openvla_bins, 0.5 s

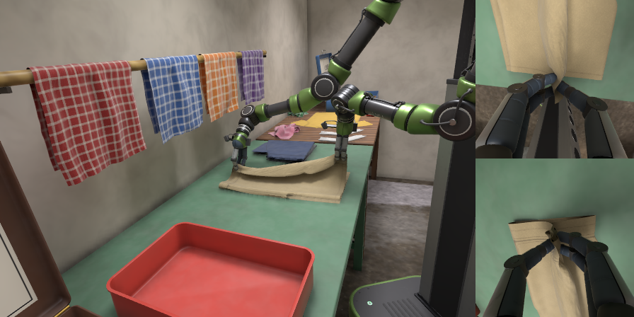R -2 36 1283, -12 97 19, 47 -11 87, 1, tips 0 -7 145, 12 11 146, -12 11 146. L 393 -8 1113, -1 95 31, 46 -27 85, 0, tips 0 9 145, 12 -5 147, -12 -4 146. Base. Camera 521, -10 -94 -33

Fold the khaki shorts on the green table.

126 136 132 118 125 141 0 128 128 128 128 128 128 128 128 128 138 144 158 109 123 138 0 128 128 128 128 128 128 128 128 128 128 128 128
